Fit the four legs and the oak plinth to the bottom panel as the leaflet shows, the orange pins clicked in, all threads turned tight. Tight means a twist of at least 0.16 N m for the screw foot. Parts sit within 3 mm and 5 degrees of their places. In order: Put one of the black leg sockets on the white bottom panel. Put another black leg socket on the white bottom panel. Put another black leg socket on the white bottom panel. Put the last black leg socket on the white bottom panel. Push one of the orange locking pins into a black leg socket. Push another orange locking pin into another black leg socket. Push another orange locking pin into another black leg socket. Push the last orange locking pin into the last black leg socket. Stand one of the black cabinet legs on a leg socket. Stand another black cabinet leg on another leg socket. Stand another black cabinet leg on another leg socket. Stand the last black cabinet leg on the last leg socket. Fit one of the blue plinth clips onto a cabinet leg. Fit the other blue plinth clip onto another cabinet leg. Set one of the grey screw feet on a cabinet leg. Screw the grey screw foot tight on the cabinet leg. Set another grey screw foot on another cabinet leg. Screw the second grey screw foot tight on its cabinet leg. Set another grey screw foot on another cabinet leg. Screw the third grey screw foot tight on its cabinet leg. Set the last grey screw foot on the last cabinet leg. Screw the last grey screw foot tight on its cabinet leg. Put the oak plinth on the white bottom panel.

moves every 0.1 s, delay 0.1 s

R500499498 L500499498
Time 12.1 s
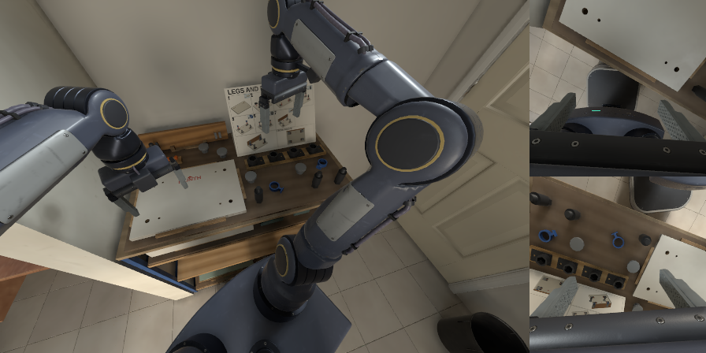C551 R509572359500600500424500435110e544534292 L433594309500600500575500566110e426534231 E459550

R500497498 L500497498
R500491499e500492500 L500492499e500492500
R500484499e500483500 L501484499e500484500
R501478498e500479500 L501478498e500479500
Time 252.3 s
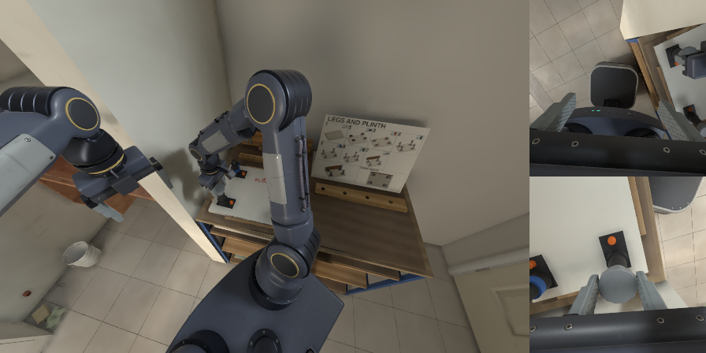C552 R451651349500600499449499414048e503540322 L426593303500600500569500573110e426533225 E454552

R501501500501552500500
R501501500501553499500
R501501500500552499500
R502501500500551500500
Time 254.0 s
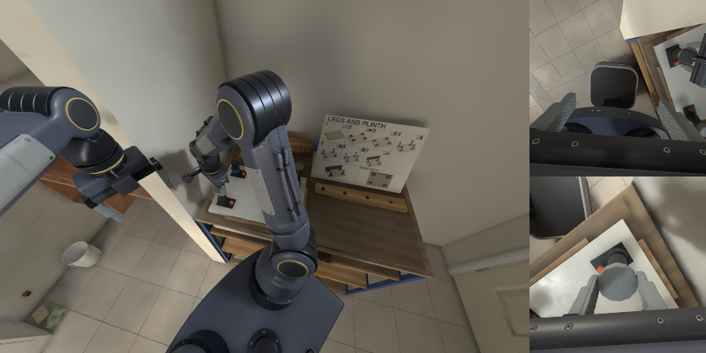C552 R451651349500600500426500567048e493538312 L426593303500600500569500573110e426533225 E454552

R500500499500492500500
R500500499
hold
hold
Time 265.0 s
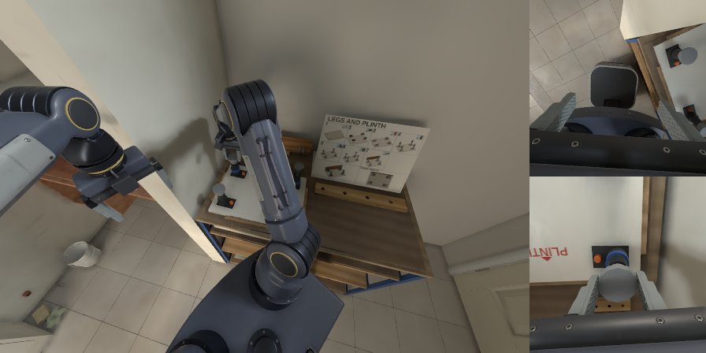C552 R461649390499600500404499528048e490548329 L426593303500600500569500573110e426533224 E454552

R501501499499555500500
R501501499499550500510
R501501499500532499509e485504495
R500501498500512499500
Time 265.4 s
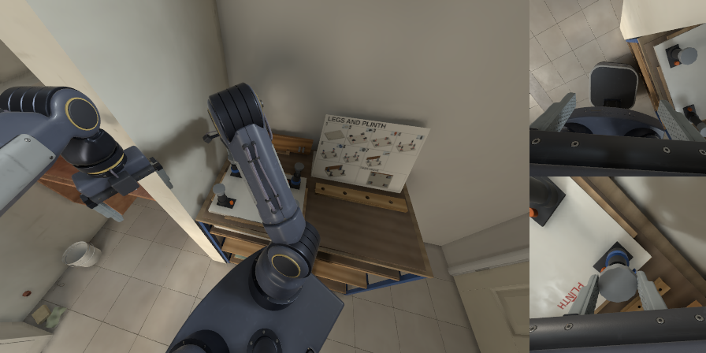C552 R461649390499600500449500586048e483549327 L426593303500600500569500573110e426533224 E454552

hold
R501499499500496500500
R501498499500475500500
R500498499500453500500
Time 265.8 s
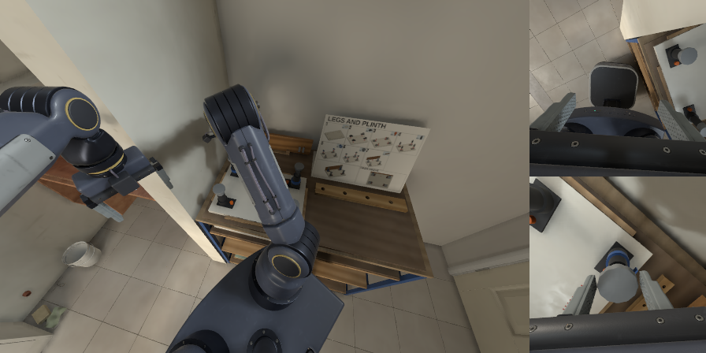C552 R462649390500600500447500585057e482550326 L426593303500600500569500573110e426533224 E454552

R500498499501443500500
R500498499501442500500
R500498499500442500500
R501499499500440500500
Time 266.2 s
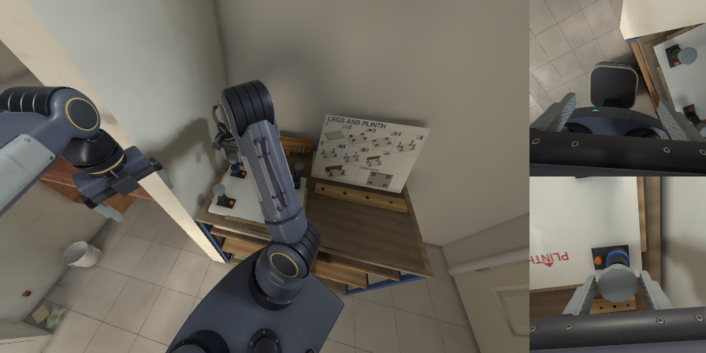C552 R461649390500600500401500517057e489549329 L426593303500600500569500573110e426533224 E454552

R501499499500441500500
R500499498500441500500
R500499499500441500500
R500499499500442500500
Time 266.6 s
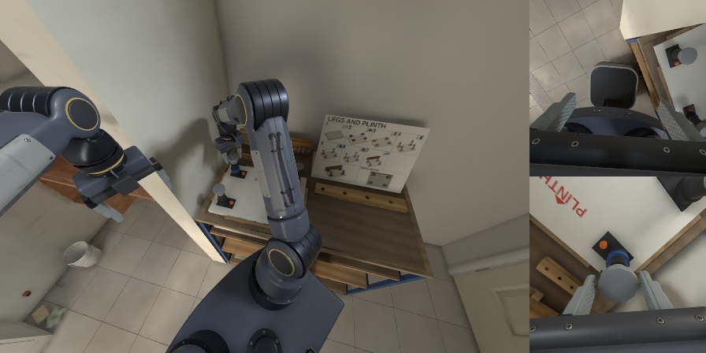C552 R461649390500600500425500434057e496549332 L426593303500600500569500573110e426533224 E454552

R500499499500441500500
R500499498500441500500
R501499498501441500500
R501499498501441501500
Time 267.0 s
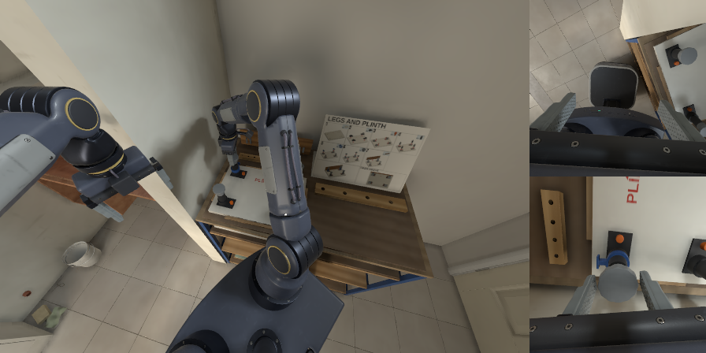C552 R461649390500600500505500400057e501550336 L426593303500600500569500573110e426533224 E454552

R500499499500442500500e508503505
R500499499500441500500
R499499499500441500500
R501499499501442500500
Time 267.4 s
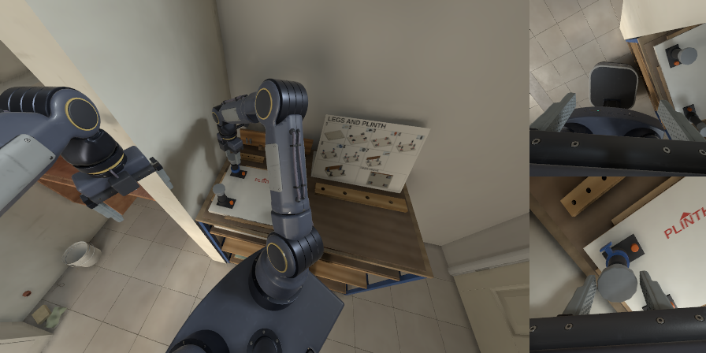C552 R461649390500600500581500441057e506551338 L426593303500600500569500573110e426533224 E454552

R501499498501442500500
R500499498500445500487
R500499499500466500500
R500500499500488500500
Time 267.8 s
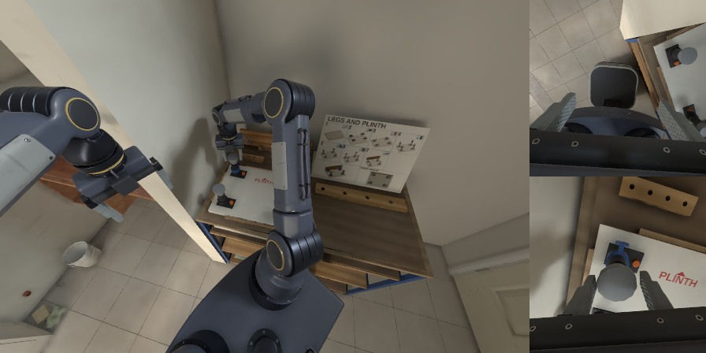C552 R461649390500600500598500518056e510553341 L426593303500600500569500573110e426533224 E454552

R500499499500498500500
R500499499500504500493
R500500499500525500500
R500500498500547500500
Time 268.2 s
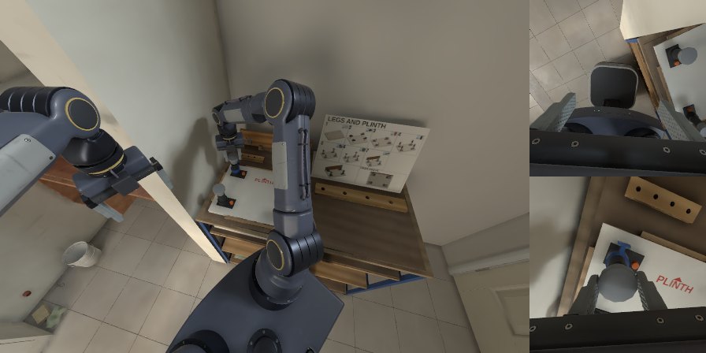C552 R461649390500600500599500515048e511553341 L426593303500600500569500573110e426533224 E454552

R500500498500556500500
R500500499500558500500
R500500499500559500500
R500500499500560500500
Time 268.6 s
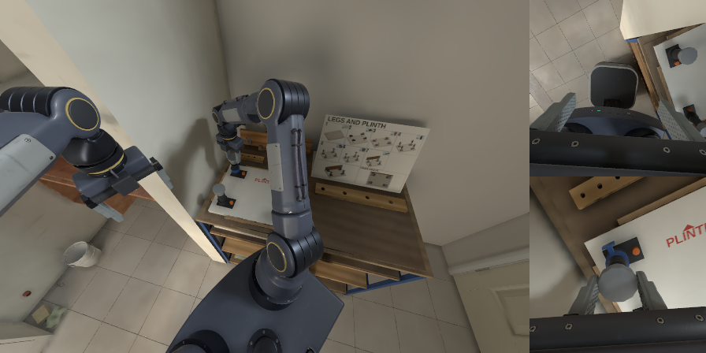C552 R461649390500600499577500436048e507552339 L426593303500600500569500573110e426533224 E454552

R500500499501559500500
R500500499501559500500
R500500499500559500500
R501500499500559500500
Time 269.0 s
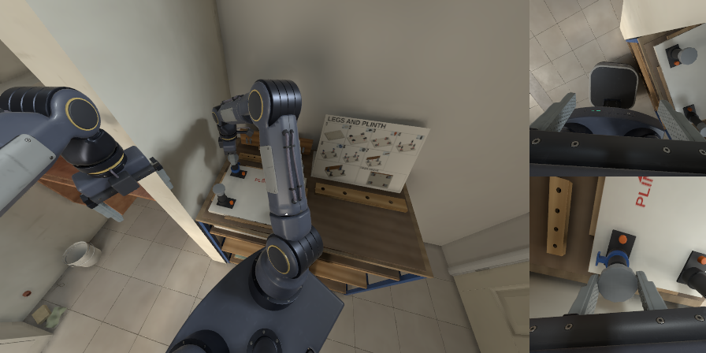C552 R461649390500600500498500400048e502550336 L426593303500600500569500573110e426533224 E454552

R501500499500558500500e484498492
R501500499500558500500
R500500499500559499500
R501500499500558499500
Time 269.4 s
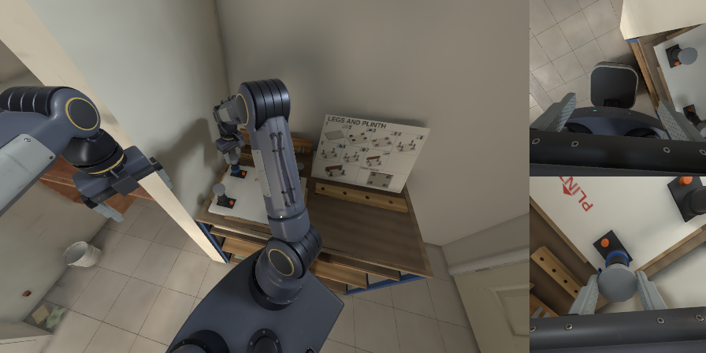C552 R461649390499600500421499438048e496549333 L426593303500600500569500573110e426533224 E454552

R501500499500558499500
R501500499500559500500
R501500499500558499500
R501500499500558499500
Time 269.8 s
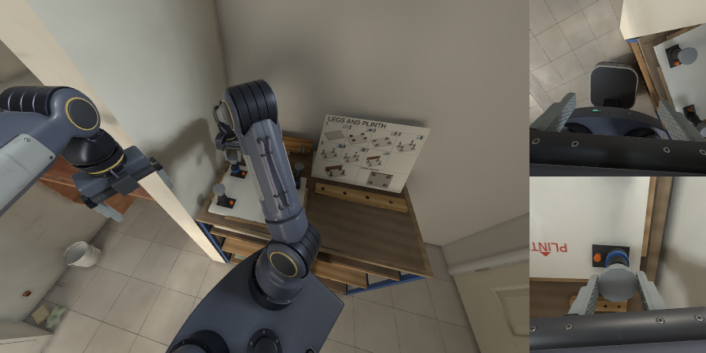C552 R461649390499600500403499522048e490549330 L426593303500600500569500573110e426533224 E454552

R501500498500558499500
R501500498500555500510
R501500498500534500509
R500500499499512499500
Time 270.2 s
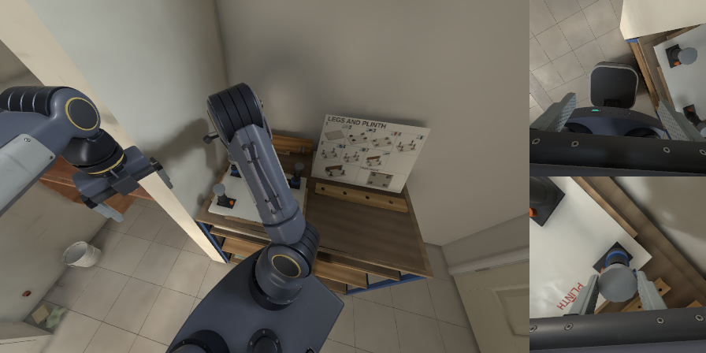C552 R462649390499600500449499586048e483549326 L426593303500600500569500573110e426533224 E454552

hold
R500499499
hold
hold
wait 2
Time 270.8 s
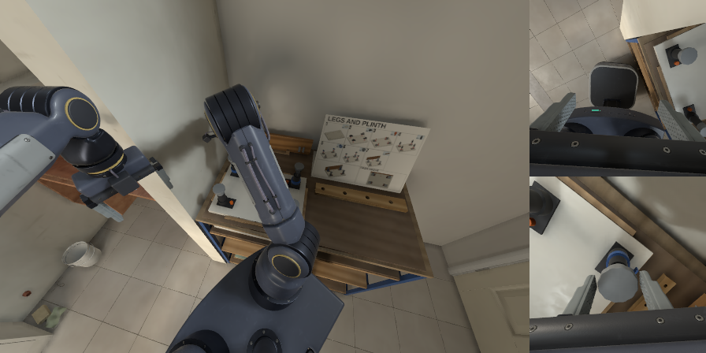C552 R462649390500600499453500588057e482550326 L426593303500600500569500573110e426533224 E454552

hold
R500499499501475500500
R500499499501450500500
R501498499500443500500
R501499499500442500500e514499508
